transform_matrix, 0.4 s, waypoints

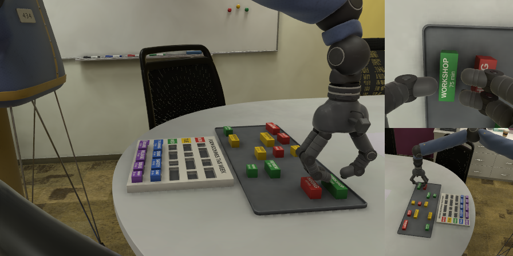R 975 -418 38, -1 0 -100, -100 -7 1, 27, tips 0 -26 159, 15 24 160, -15 24 160. Base. Camera 691 -1073 359, -4 96 -29, 100 3 -3
matrix: 0.073 -0.997 -0.007 0.975 -0.997 -0.073 0.003 -0.418 -0.004 0.006 -1.000 0.038; gripper: 0.027; thumb: 0.000 -0.026 0.159; index: 0.015 0.024 0.160; middle: -0.015 0.024 0.160
base: 0.000 0.000 0.000

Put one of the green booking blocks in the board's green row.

matrix: 0.073 -0.997 -0.005 0.976 -0.997 -0.073 0.003 -0.417 -0.003 0.005 -1.000 0.026; gripper: 0.015; thumb: 0.000 -0.018 0.159; index: 0.015 0.019 0.160; middle: -0.015 0.019 0.160
